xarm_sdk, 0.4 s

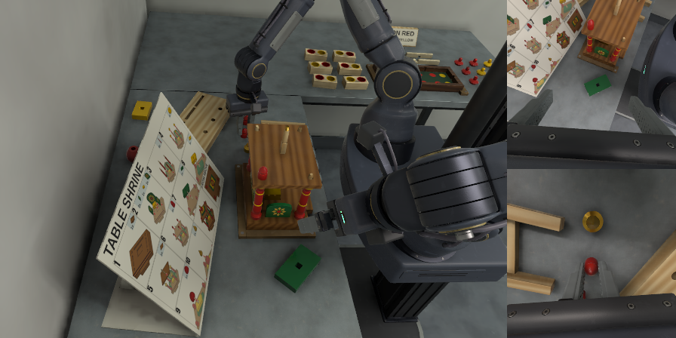R 429 -269 826, 0 0 -100, 96 26 0, 19. L 333 274 1125, 17 -50 -85, -95 -31 0, 110. Base. Camera 532 621 1587, -11 -69 -72, -99 6 10
right.set_servo_cartesian([429.1, -269.0, 826.3, -179.9, -0.1, 105.3])
right.set_gripper_position(150)
left.set_servo_cartesian([333.2, 273.5, 1124.9, -179.8, -31.5, -71.9])
left.set_gripper_position(850)
base.move(0.0, 0.0, 0.0)

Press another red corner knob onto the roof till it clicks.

right.set_servo_cartesian([429.0, -268.8, 834.6, -179.9, -0.1, 105.4])
right.set_gripper_position(0)
left.set_servo_cartesian([333.4, 273.6, 1124.8, -179.8, -31.5, -71.9])
base.move(-0.2, 0.0, 0.0)
